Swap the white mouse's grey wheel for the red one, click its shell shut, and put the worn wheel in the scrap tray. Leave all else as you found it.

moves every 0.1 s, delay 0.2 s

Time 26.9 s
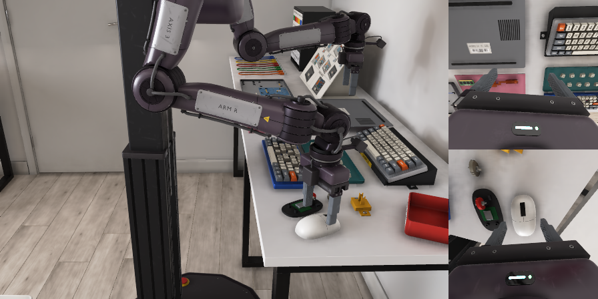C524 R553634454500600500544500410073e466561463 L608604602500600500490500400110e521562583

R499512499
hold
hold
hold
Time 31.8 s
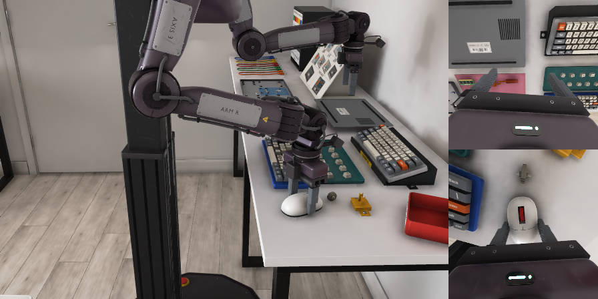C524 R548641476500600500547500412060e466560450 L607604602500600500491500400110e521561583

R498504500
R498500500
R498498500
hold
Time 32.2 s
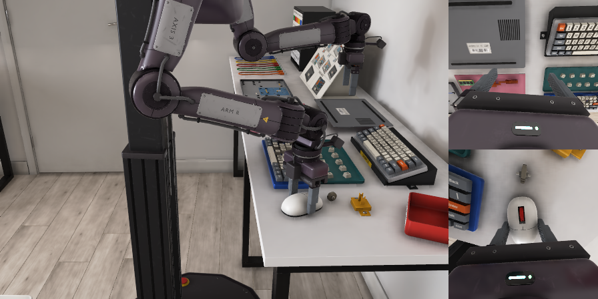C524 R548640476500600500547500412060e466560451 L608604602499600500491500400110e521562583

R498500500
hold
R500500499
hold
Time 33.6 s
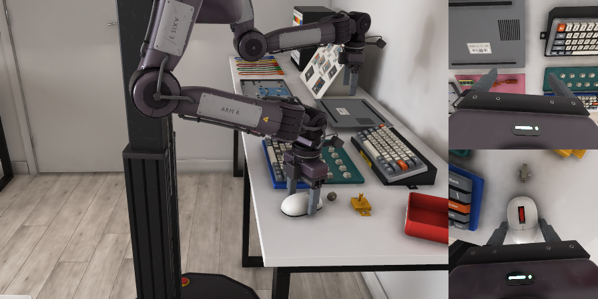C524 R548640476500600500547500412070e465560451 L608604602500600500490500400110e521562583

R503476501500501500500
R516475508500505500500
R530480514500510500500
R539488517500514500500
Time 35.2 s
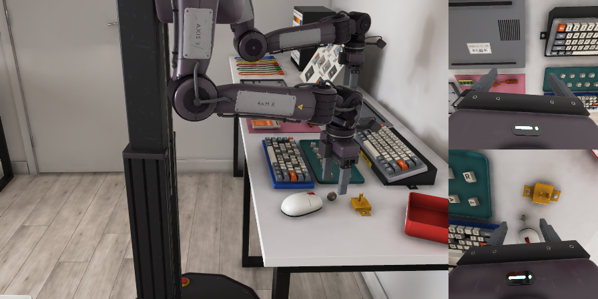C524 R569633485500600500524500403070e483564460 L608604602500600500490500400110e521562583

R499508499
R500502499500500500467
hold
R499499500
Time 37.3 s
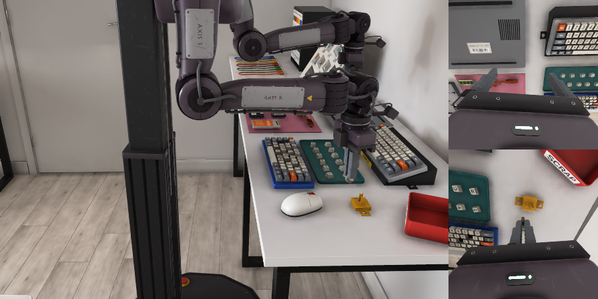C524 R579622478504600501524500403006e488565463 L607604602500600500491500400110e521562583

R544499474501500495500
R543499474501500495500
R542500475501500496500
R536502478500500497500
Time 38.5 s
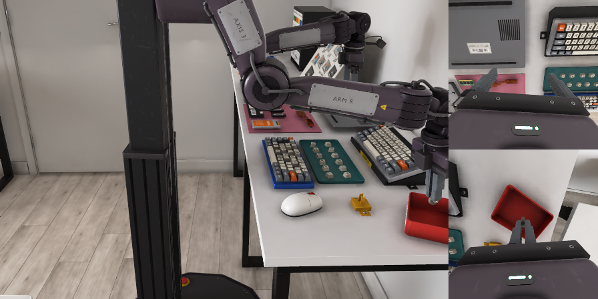C524 R617624456515599504524500403006e520558458 L608604602500600500491500400110e520562583

R499508501
R500517502
R500522502
R501523502
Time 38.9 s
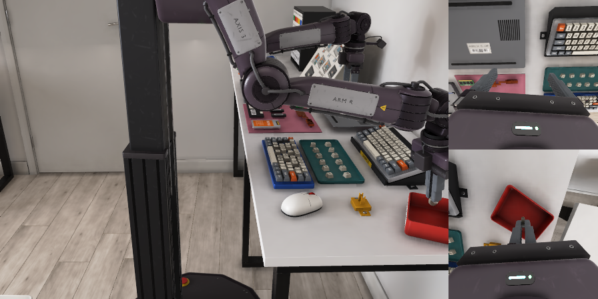C524 R617625456515599504524500403006e520558458 L608604602500600500490500400110e520562583

R501519501
R499512501
R499505500
hold
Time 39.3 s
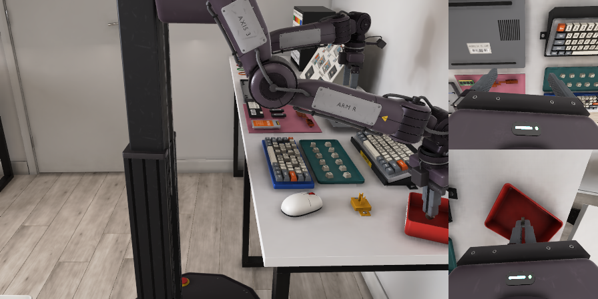C524 R618635457514599504525500403006e523557457 L608604602500600500490500400110e520562583

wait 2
R499499500500500500528
hold
R498499500
hold
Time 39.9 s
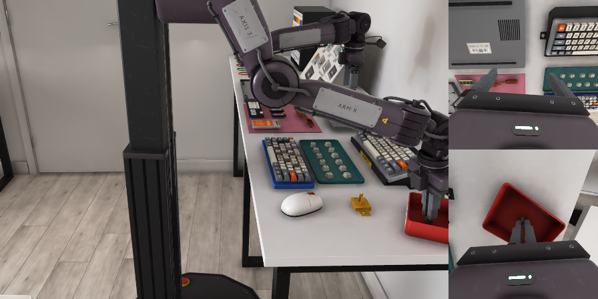C524 R618637457515599504524500403006e523557457 L608604602500600500490500400110e520562583

hold
hold
hold
hold
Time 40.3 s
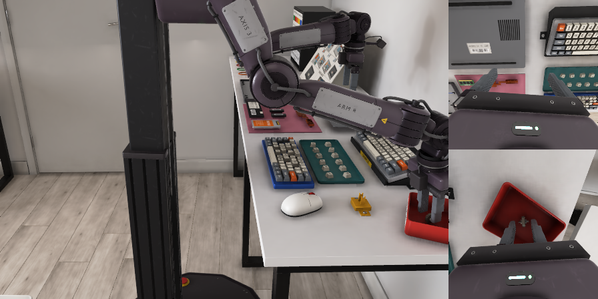C524 R618637458515599504525500403034e523557457 L608604602500600500490500400110e520562583

R499494500
R498485500
R497475500
R494467500
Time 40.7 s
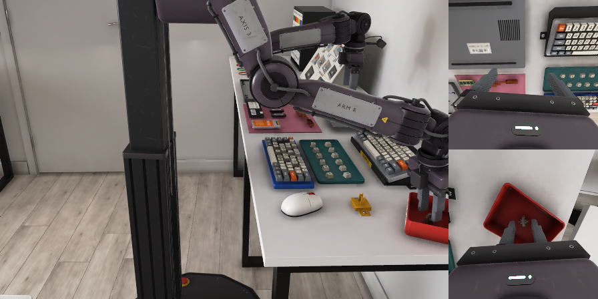C524 R618635458515599504525500403034e523557457 L608604602500600500490500400110e520562583

R489463501
R482464503
R478470505
R479477505
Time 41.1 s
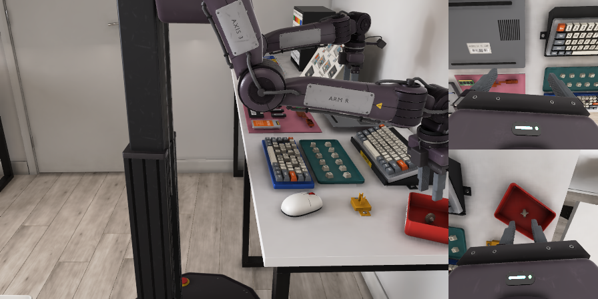C524 R615620458515599504525500403034e518559459 L608604602500600500490500400110e520562583

R484486503
R492494500
hold
hold
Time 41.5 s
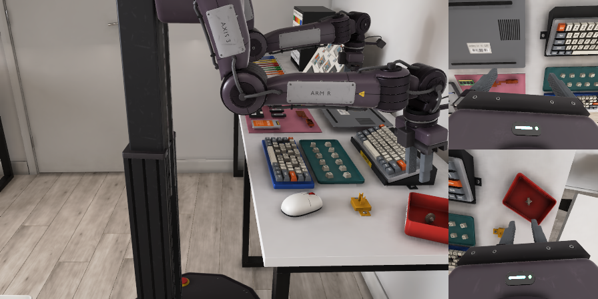C524 R607612460515599504524500403034e510562463 L608604602500600500490500400110e520562583

hold
hold
hold
hold
hold
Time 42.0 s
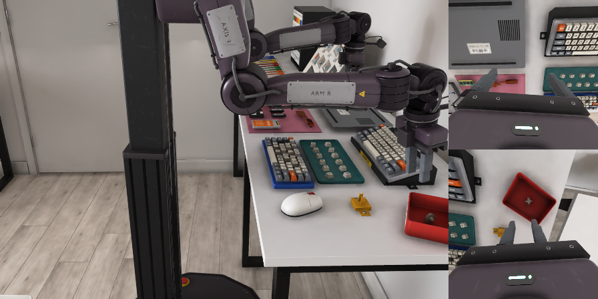C524 R607612460515599504524500403034e509562463 L608604602500600500490500400110e520562583

hold
hold
hold
hold
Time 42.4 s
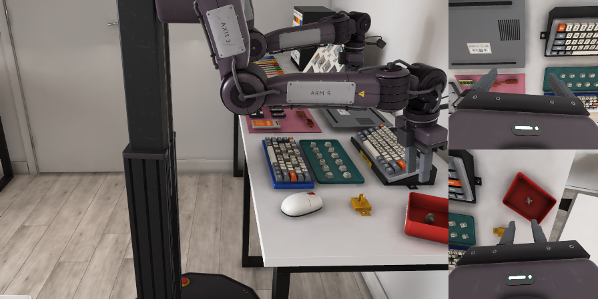C524 R607612460515599504524500403034e509562463 L608604602500600500490500400110e520562583

hold
hold
hold
hold
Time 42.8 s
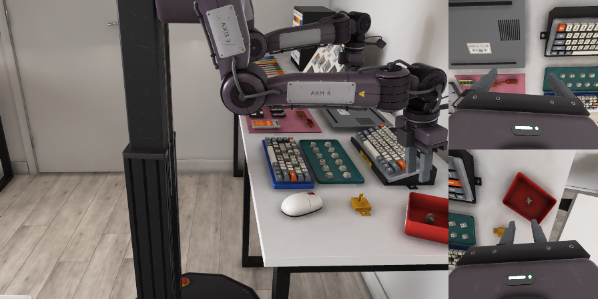C524 R607612460515599504524500403034e509562463 L608604602500600500490500400110e520562583

done
